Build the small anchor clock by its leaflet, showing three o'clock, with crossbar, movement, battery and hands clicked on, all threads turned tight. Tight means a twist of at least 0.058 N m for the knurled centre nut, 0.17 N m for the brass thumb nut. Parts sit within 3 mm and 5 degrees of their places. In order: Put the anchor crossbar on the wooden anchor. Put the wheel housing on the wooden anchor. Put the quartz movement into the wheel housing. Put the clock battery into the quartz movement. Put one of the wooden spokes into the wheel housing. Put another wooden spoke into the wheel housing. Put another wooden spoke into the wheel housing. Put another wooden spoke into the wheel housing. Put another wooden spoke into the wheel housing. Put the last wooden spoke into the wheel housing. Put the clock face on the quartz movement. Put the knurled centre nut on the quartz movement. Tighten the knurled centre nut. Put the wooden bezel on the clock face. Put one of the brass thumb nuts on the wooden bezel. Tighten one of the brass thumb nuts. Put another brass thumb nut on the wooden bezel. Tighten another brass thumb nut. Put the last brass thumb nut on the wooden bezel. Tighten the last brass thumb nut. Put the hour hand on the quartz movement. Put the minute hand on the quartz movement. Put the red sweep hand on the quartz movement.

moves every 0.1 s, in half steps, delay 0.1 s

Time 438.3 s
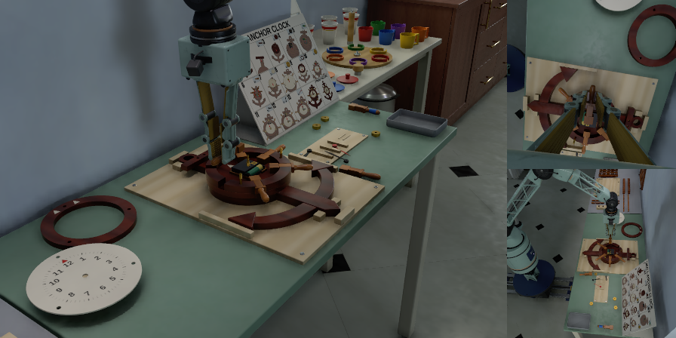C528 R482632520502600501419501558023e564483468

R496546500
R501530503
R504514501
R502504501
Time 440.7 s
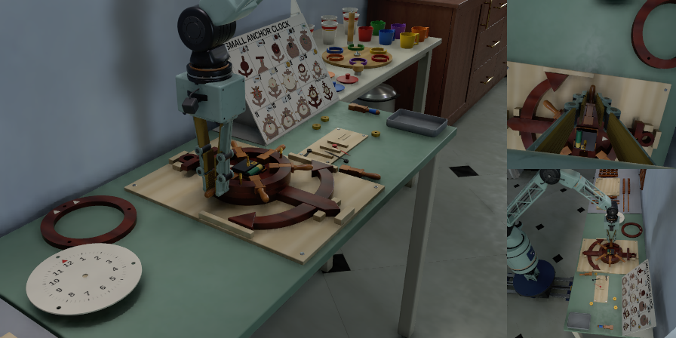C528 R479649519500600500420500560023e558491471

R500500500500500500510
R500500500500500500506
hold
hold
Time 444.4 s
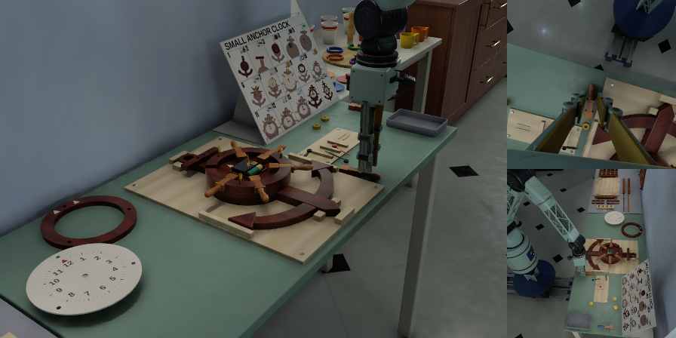C528 R569655553500600500452500412029e606473496

R500518500
R500514500
R500508500
hold
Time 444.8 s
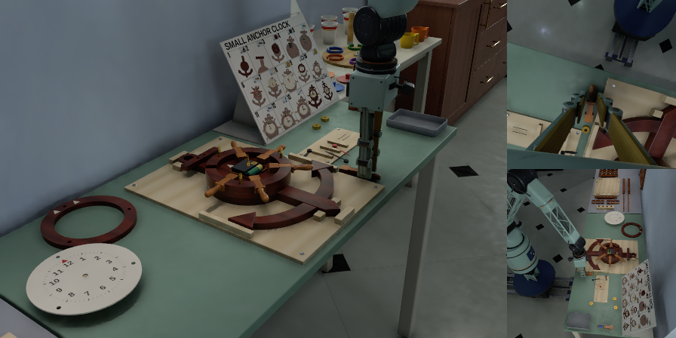C528 R569658554500600500452500412029e605475498

hold
R500498500500500500471
R500500500
hold
hold
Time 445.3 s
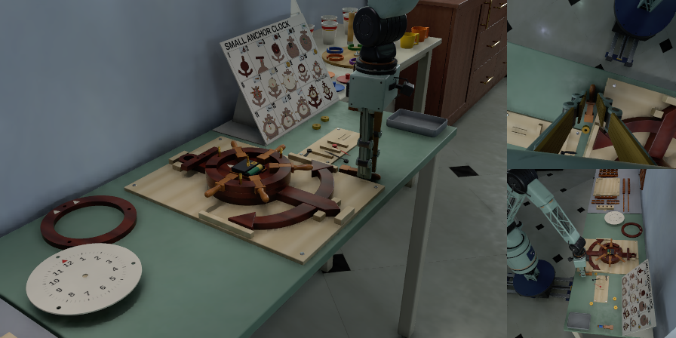C528 R569658554500600500452500412023e605476498

hold
hold
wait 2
R500488500
R498472499
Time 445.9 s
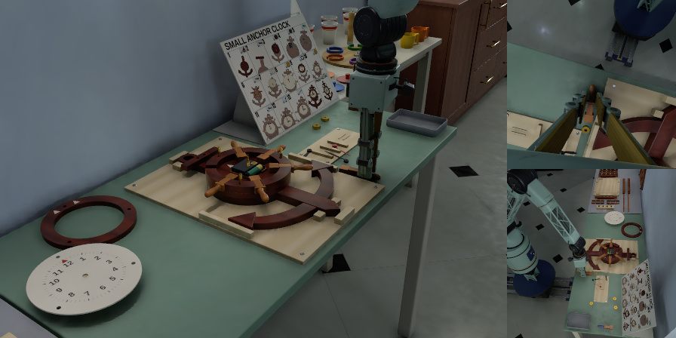C528 R569658554500600500452500412023e605476498

R494446498500504500500
R485424499500514500500
R461412496500534500500
R434420492498552499500
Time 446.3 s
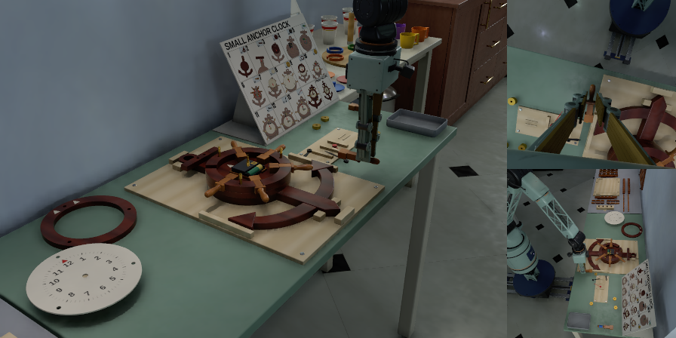C528 R566645553499600501445500416023e608470492

R420444491499562497500
R416468490498568499500
R414486491499568502500
R414492491499568504500
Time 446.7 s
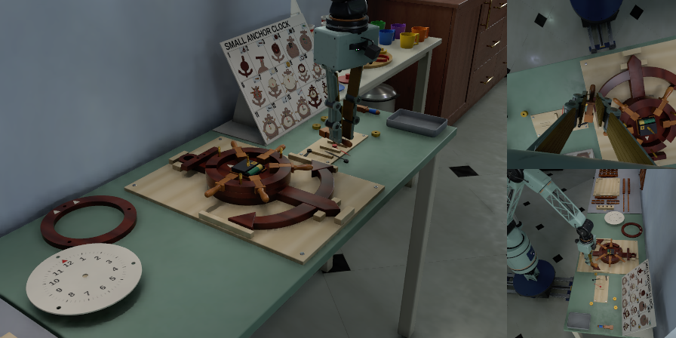C528 R549634551501600501413502451023e603467485

R414496491499570504500
R414498491501570503500
R414498491501568503500
R412496488501568503500
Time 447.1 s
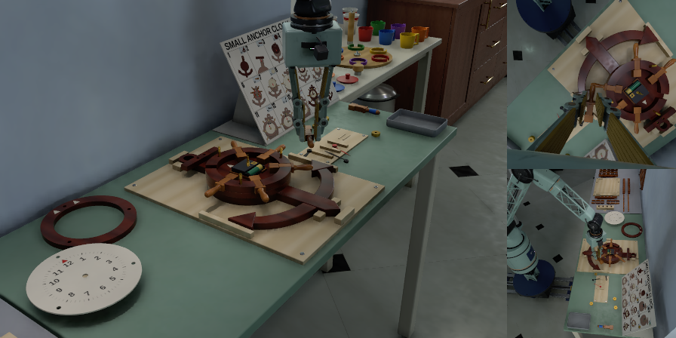C528 R530632549502600500400502502023e593472483

R412498490500570504500
R410496490501570503500
R410496490501570503500
R410496490501572503500
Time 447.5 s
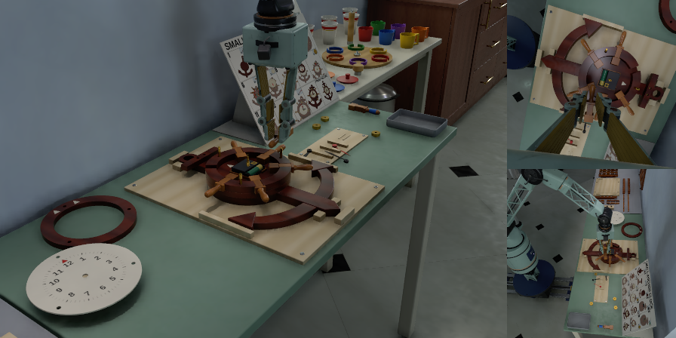C528 R511631547502600500415501553023e582478482

R412496490500572504500
R410496490500570504500
R405498490503572503500
R402502489503572503500
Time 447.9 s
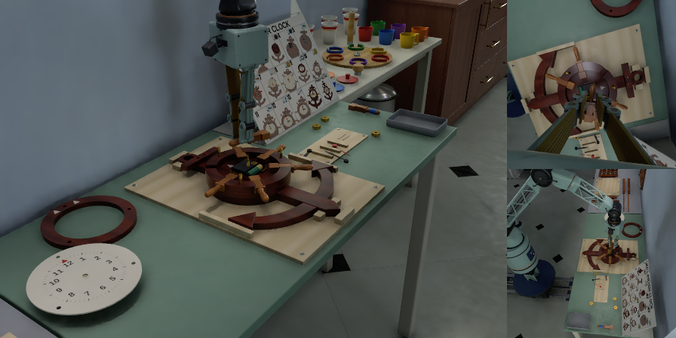C528 R491630545501600500456501590023e572485482

R402512489501560503500
R405522490500544504500
R430538493500526504500
R463548497
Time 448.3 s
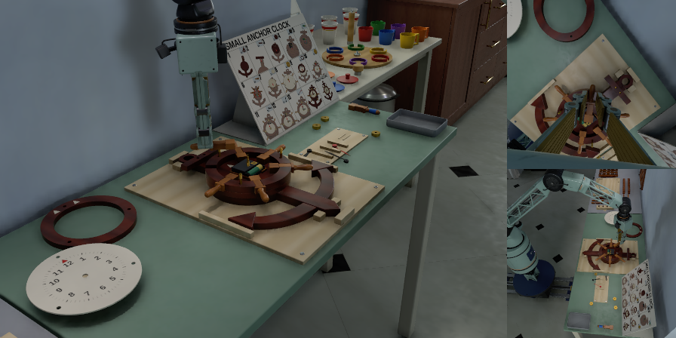C528 R471633543502600500495500600023e559498481

R485544501502502505500
R497530501
R502516501
hold
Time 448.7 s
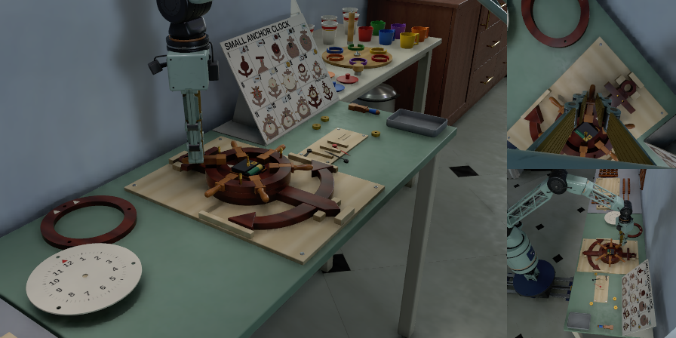C528 R467641542500600500498500600023e554504482

hold
R501500498
R501504496500502500500
R501508498
